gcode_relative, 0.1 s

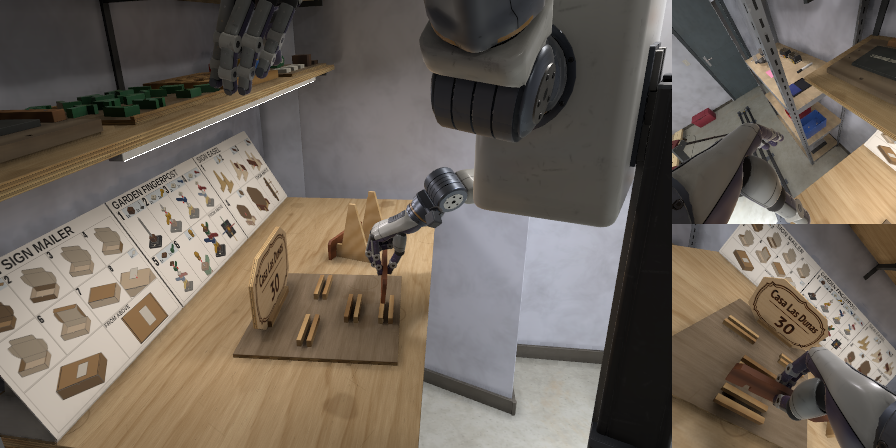R 399 -138 990, 13 1 -99, 91 39 12, 4, tips 14 36 125, 24 54 127, 7 56 125, -10 42 56, -22 41 52. L 313 310 1455, 29 -6 -96, 21 -97 12, 96, tips 15 12 123, 21 -106 124, 4 -106 125, -13 -107 122, -28 -104 102. Base. Camera -92 738 1488, 54 -76 -36, -83 -56 -5

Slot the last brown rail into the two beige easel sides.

T1 G91 G1 X8.9 Y-14.8 Z6.6 A0.3 B-3.8 C-1.6 S0.0
